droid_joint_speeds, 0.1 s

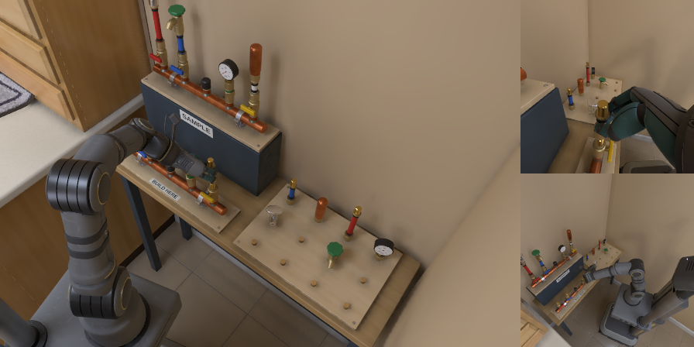R joints -18 11 -1 116 124 -70 -6, 465 -45 192, 56 -26 -79, -42 -91 0, 10, tips 13 27 104, 18 49 105, 3 49 105. Torso joints 569. Base. Camera -172 -410 1105, 58 21 -78, 38 -92 4

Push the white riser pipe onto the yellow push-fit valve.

[0.01, 0.01, 0.00, 0.01, 0.02, 0.05, 0.00, 1.00, 0.000, 0.000, 0.000, 0.000, 0.000, 0.000, 0.000, 0.000, 0.000, 0.000, 0.000, 0.000, 0.00]
